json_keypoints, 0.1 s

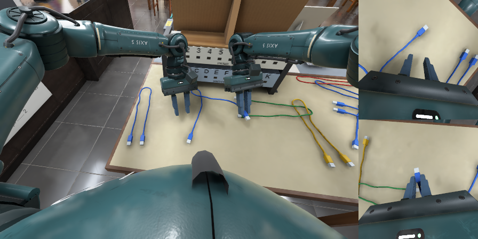R 480 -160 70, -53 -24 -81, -41 91 0, 13. L 461 51 56, -36 -17 -92, -41 91 0, 29. Base. Head 8 52. Camera 104 10 466, 61 9 -79, 14 -99 0
{"right": {"points": [543.7, -131.7, 167.8, 486.2, -175.2, 70.4, 472.9, -145.1, 70.4]}, "left": {"points": [504.4, 71.4, 166.6, 451.3, 73.6, 56.3, 471.6, 29.0, 56.5]}, "base": [0.0, 0.0, 0.000], "head": [0.140, 0.908]}

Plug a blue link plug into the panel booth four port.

{"right": {"points": [543.1, -145.4, 167.8, 483.0, -183.1, 70.4, 474.8, -164.6, 70.4]}, "left": {"points": [500.0, 62.7, 178.1, 447.2, 68.6, 67.8, 464.4, 22.7, 68.0]}, "base": [0.0, -0.1, 0.000]}
